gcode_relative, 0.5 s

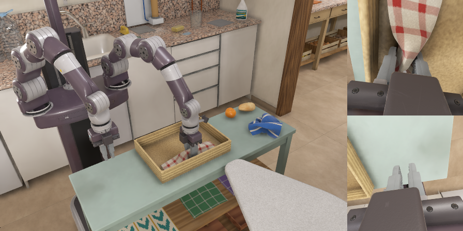R 462 -31 156, -1 0 -100, -2 -100 1, 15. L 514 302 35, -1 0 -100, -100 1 1, 32. Base. Camera 1292 -233 844, -72 43 -55, 54 84 -5

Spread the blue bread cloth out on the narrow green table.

T2 G91 G1 X-9.4 Y-39.8 Z82.4 A0.2 B0.6 C20.1 S32.1
